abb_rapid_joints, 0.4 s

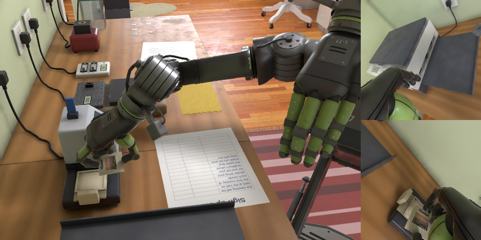R joints 71 56 -48 104 43 -114 60, 508 -405 90, -12 -12 -99, 77 -64 -1, 28, tips 17 18 107, 16 77 107, 6 45 64, -10 42 57, -22 41 53. L joints 128 10 -81 93 91 -99 84, 422 -64 276, 1 1 -100, -100 0 -1, 96, tips 15 12 123, 21 -106 124, 4 -106 125, -13 -107 122, -28 -104 102. Torso joints 309. Camera 852 42 577, -65 -50 -57, -60 80 -1
T_ROB_R: MoveAbsJ [70.6,56.2,-47.6,104.4,42.6,-114.5,59.9], vmax, fine, tool0;
T_ROB_R: g_MoveTo 28.1;
T_ROB_R: Set_thumb [16.7,17.8,106.8];
T_ROB_R: Set_index [16.4,77.1,107.5];
T_ROB_R: Set_middle [6.0,44.8,64.2];
T_ROB_R: Set_ring [-9.6,42.2,57.4];
T_ROB_R: Set_little [-21.5,40.8,52.6];
T_ROB_L: MoveAbsJ [128.1,9.7,-81.3,93.5,90.6,-98.5,84.3], vmax, fine, tool0;
T_ROB_L: g_MoveTo 96.0;
T_ROB_L: Set_thumb [15.1,12.0,123.1];
T_ROB_L: Set_index [21.1,-105.7,124.2];
T_ROB_L: Set_middle [4.0,-106.2,125.3];
T_ROB_L: Set_ring [-12.5,-106.9,121.5];
T_ROB_L: Set_little [-28.1,-104.4,102.2];
Set_torso [309.2];

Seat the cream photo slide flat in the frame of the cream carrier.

T_ROB_R: MoveAbsJ [71.1,53.3,-49.4,94.3,37.0,-111.5,58.6], vmax, fine, tool0;
T_ROB_R: g_MoveTo 12.8;
T_ROB_R: Set_thumb [16.7,21.7,105.8];
T_ROB_R: Set_index [17.0,72.2,106.4];
T_ROB_R: Set_middle [6.0,44.4,64.5];
T_ROB_R: Set_ring [-9.7,42.4,57.3];
T_ROB_R: Set_little [-20.8,40.7,53.3];
T_ROB_L: MoveAbsJ [128.1,9.7,-81.3,93.6,90.6,-98.5,84.5], vmax, fine, tool0;
